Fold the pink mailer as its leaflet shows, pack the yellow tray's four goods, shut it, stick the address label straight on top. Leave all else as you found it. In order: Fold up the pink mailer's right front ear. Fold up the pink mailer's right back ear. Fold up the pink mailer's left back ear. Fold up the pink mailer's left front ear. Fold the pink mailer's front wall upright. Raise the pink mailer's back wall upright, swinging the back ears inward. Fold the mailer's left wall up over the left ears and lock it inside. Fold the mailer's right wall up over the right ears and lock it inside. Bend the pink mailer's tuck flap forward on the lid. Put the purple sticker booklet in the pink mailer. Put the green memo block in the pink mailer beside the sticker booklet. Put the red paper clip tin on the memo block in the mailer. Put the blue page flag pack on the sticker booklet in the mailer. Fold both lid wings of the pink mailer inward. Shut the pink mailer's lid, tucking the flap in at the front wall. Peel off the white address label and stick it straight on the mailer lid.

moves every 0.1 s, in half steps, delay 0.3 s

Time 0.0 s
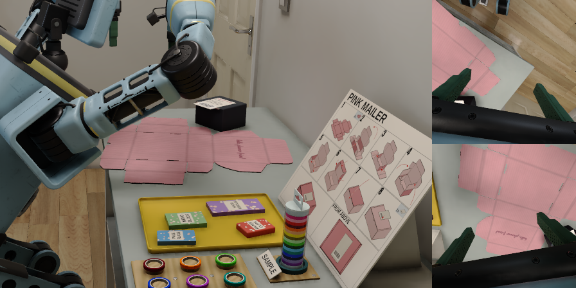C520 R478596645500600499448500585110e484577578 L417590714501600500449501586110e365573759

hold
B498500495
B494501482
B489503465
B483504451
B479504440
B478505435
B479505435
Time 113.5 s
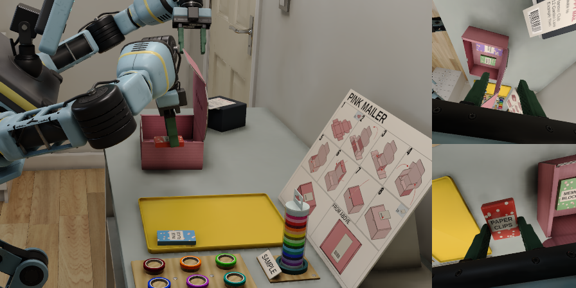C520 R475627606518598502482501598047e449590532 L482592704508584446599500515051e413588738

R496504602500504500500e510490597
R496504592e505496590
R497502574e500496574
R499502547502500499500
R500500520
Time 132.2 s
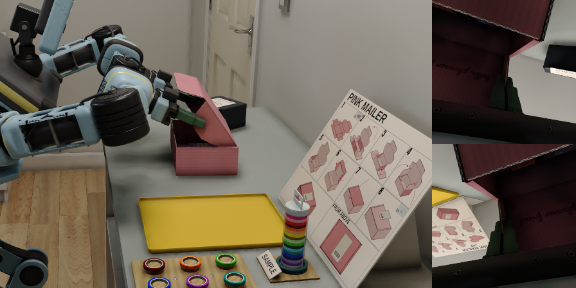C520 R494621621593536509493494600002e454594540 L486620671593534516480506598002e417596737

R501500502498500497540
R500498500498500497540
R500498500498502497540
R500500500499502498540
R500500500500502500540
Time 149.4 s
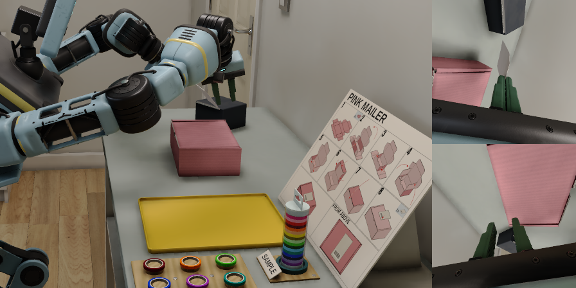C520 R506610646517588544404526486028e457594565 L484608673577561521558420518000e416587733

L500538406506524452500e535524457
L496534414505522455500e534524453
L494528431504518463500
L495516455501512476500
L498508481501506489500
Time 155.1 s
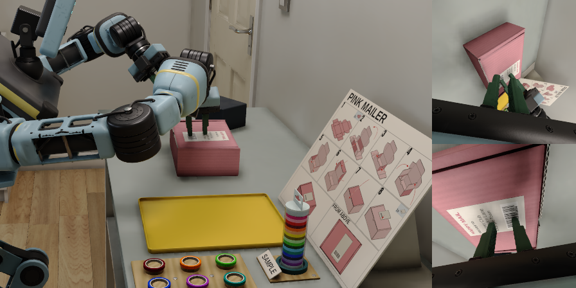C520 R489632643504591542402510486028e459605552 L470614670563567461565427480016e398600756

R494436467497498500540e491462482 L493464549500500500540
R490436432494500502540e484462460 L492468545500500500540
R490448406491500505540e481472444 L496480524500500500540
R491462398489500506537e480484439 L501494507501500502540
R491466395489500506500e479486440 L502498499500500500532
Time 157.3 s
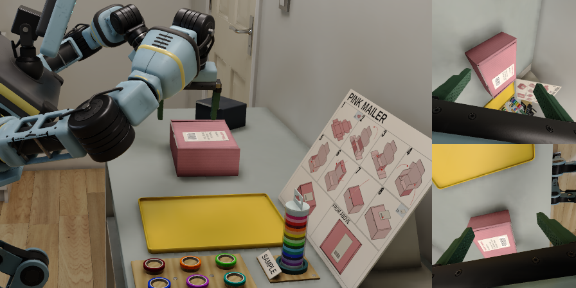C520 R483607593496596526401500484110e447595525 L468607680563567461565427480110e391600760

done
